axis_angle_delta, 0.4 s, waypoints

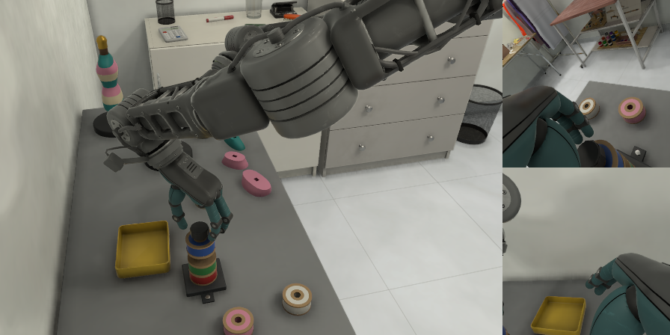R 364 -158 208, 16 62 -77, 97 -25 0, 96, tips 15 -12 123, 23 106 124, 6 106 125, -10 40 66. L 417 47 138, 0 0 -100, 78 -63 1, 46, tips 15 -17 124, 23 -77 126, 6 -78 125, -10 -40 66. Base. Camera 517 650 702, -26 -77 -58, -95 31 0

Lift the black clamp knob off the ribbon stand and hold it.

right position: 0.0 0.0 0.0; thumb: 0.0 0.0 0.0; index: 0.0 0.0 0.0; middle: 0.0 0.0 0.0; ring: 0.0 0.0 0.0
left position: 0.0 0.0 0.0; rotation: 0.00 0.02 1.00 1.6; gripper: 3.1; thumb: 0.0 -0.7 0.0; index: 0.0 1.0 0.0; middle: 0.1 0.9 0.0; ring: 0.0 0.0 -0.1
base: 0.0 0.0 0.0
